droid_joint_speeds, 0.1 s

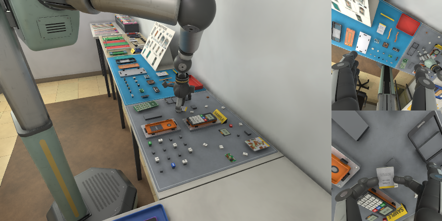R joints 81 56 -115 103 -55 -14 103, 461 -313 35, 6 3 -100, 85 52 7, 29, tips 0 -26 129, 23 91 138, 0 21 131, -23 90 138. L joints 130 4 -125 74 -72 47 -115, 595 52 429, 0 0 -100, 0 -100 0, 126, tips 0 76 145, 23 -74 147, 0 -74 147, -23 -74 147. Torso joints 881. Base. Camera -113 -866 557, 54 63 -56, 76 -65 0

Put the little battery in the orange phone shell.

[0.08, 0.48, -0.41, 0.78, 0.14, -0.45, -1.03, 0.88, 0.000, 0.000, 0.000, 0.000, 0.000, 0.000, 0.000, 0.000, 0.000, 0.000, 0.000, 0.000, -0.01, 0.00, 0.00, 0.00, 0.01, -0.01, 0.01, 0.00, 0.000, 0.000, 0.000, 0.000, 0.000, 0.000, 0.000, 0.000, 0.000, 0.000, 0.000, 0.000, 0.005, 0.000, 0.000, 0.00]
